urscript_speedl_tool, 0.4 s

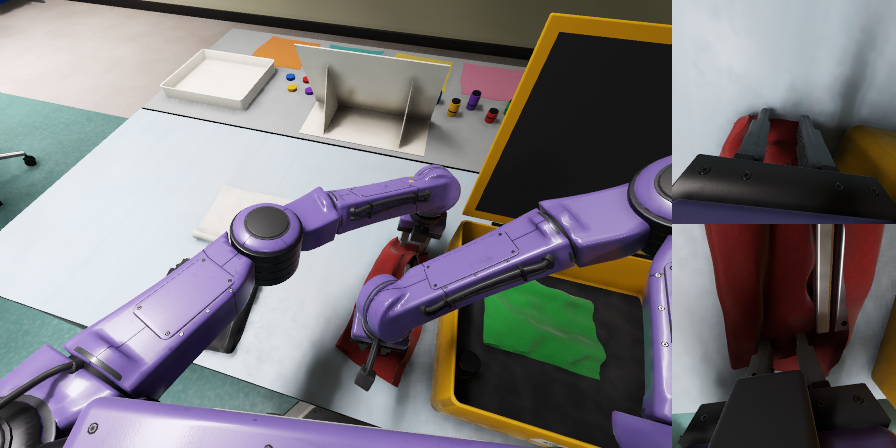R 76 625 152, 0 100 0, 98 0 -20, 31. L 191 628 393, 2 100 5, 96 0 -27, 35. Base. Head 6 54. Camera 643, 0 81 58, 100 0 0

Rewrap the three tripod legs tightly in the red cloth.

speedl(in_tool([0.000, 0.000, 0.007, 0.00, 0.00, 0.00]), a=5) # right
rq_move(197) # right
speedl(in_tool([0.000, 0.000, 0.002, 0.00, 0.00, 0.00]), a=5) # left
rq_move(170) # left
set_base([0.000, 0.000, 0.000])
set_head([0.00, 0.00])
